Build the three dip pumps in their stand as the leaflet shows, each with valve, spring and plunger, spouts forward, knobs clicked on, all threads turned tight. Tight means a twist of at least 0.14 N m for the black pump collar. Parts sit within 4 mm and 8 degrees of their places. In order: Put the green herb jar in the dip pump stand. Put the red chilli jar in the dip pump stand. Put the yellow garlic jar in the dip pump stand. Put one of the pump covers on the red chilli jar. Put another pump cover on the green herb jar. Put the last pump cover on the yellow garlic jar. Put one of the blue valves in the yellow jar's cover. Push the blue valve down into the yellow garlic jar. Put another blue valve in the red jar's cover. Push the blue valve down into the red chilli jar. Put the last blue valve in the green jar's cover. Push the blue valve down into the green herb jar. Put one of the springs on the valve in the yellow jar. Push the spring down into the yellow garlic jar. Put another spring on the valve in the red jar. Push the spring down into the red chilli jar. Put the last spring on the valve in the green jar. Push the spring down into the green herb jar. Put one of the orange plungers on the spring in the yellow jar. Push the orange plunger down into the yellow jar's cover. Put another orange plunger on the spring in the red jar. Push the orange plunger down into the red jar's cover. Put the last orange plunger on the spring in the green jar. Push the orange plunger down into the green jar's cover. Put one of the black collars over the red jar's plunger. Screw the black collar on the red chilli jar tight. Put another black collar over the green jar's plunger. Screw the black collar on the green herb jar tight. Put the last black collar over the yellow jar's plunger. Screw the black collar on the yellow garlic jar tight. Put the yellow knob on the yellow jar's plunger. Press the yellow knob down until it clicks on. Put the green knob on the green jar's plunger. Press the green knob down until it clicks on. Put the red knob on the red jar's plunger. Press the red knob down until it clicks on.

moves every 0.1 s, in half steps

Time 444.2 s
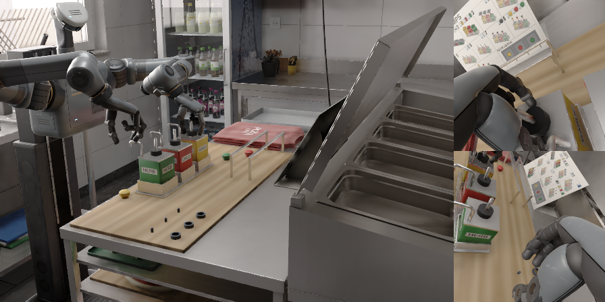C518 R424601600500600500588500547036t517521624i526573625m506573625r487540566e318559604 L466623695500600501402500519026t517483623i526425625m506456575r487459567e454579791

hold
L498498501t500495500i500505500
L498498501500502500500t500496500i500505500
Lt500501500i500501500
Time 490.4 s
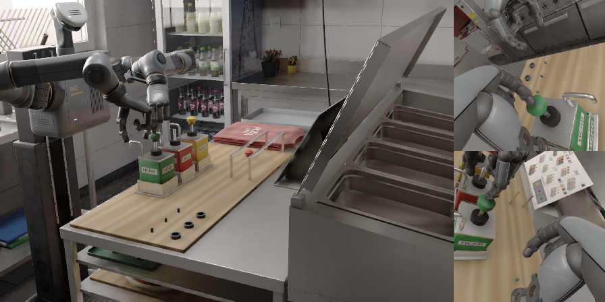C518 R432602605497600498588504547028t516516624i526577625m506544575r487540567e326560602 L439606650501600495478505597029t517485624i526422625m506456575r487460567e457571763

hold
Li500501501
hold
L504534502
L505538504i500501501
L503542505
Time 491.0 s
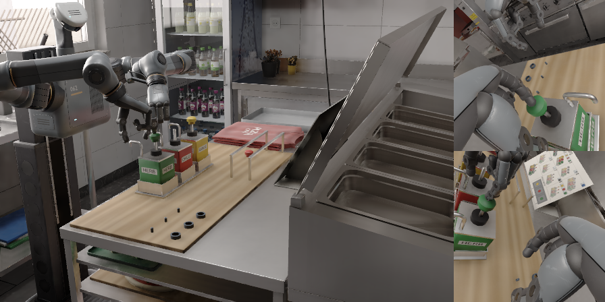C518 R432602605497600498588504547028t516516624i526577625m506544575r487540567e326560602 L440606650501600495478505597029t517485624i526422625m506456575r487460567e457571764

Li500501501
Li500502501
hold
hold
L503522498t500501500i500501501
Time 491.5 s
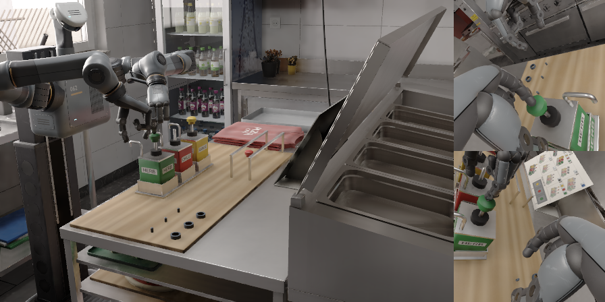C518 R431602605497600498588504547028t516516624i526577625m506544575r487540567e326560602 L439606651501600494478506597029t517485624i526422625m506456575r487460567e457572764

L505502497513498502500e496480486
L515474503510492501500i500501500
L530446515506484499500
L543436540503476498500i500499499
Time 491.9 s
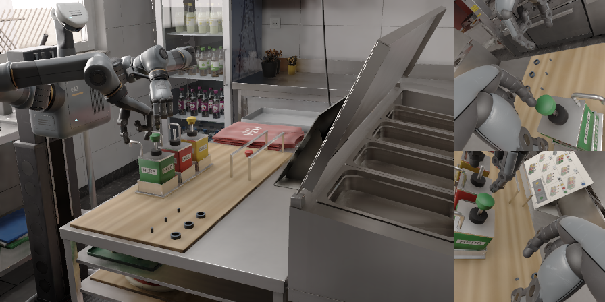C518 R432603604496600498588504547028t516516624i526577625m506544575r487540567e326560602 L443601651500600498472502596029t517485624i526423625m506456575r487460567e457567764

L557444559503468498500
L567454568502464499500
L571456568502462499500
L572458565502462499500e488474551
